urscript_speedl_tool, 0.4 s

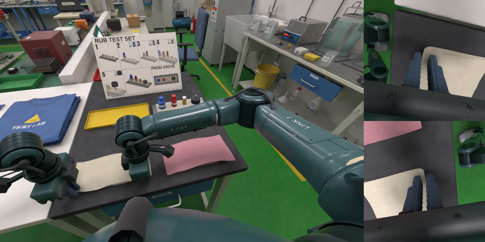R -119 464 230, -1 100 0, 25 0 -97, 8. L -322 464 180, 0 100 1, -24 -1 97, 12. Base. Camera 1280, 0 69 72, 100 0 0

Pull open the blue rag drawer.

speedl(in_tool([0.000, 0.000, -0.026, 0.00, 0.00, 0.00]), a=5) # right
rq_move(186) # right
speedl(in_tool([0.001, 0.000, -0.025, 0.00, 0.00, 0.00]), a=5) # left
rq_move(185) # left
set_base([0.000, 0.000, 0.000])
